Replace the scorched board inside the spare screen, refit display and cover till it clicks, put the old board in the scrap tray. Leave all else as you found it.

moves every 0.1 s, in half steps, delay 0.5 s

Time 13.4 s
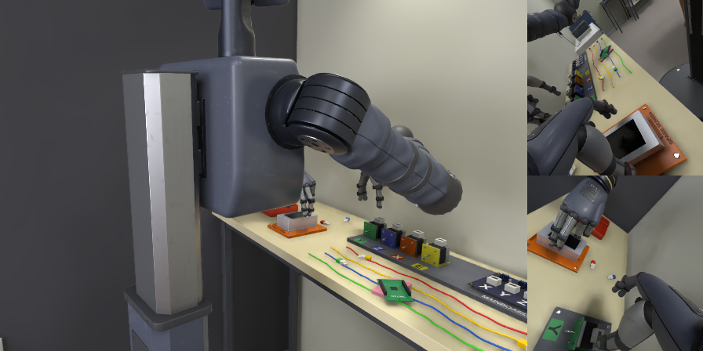C512 R583582553501600500472500596075t515502625i524592626m507591625r490540566l478539560e589551454 L530593571500600500449500586089t515505624i523401625m506401625r490460566l478461559e447557572

L502530500t500494500i500505500m500505500
L500524500t499493500i500505500m500505500
L500516500t499494500i500505500m500505500
Lt500498500i500505500m500505500
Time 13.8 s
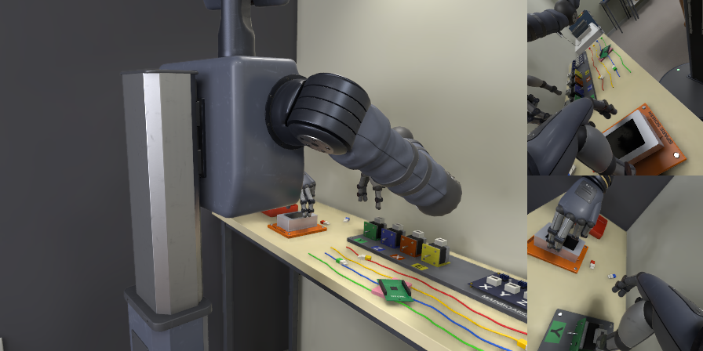C512 R583582553500600500474500596075t515502625i524592626m507591625r490540566l478539560e589551453 L530595571500600500450500586086t515503624i523403625m506402625r490460566l478461559e447557571

L500504498i500505500m500505500
Li500505500m500505500
Li500505500m500505500
Li501500500m501500500
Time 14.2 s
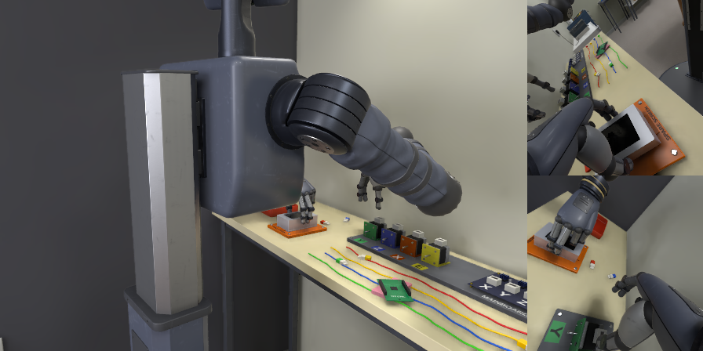C512 R583582553500600500474500596075t515502625i524592626m507591625r490540566l478539560e589551453 L530600571500600500450500587071t515495624i523409625m506409625r490460566l478461559e447559570

Lt501484500i500505500m500505499r500500498l501500499
Lt501471497i499512499m500511498r500500497l501500497
Lt502461494i499518498m499517496
Lt502463494r500500497l501500497
